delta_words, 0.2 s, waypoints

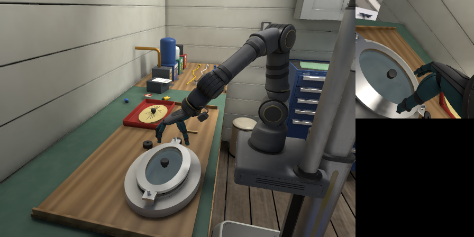R -10 390 662, 0 100 0, -98 0 19, 79, tips 13 -7 104, 18 83 106, 3 86 105. Base. Camera 516, 1 42 91, 100 -1 0

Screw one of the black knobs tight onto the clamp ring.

R left 33 down 1 away 44 ccw 10 close 22t500513500i500489500m500488500 B500500500
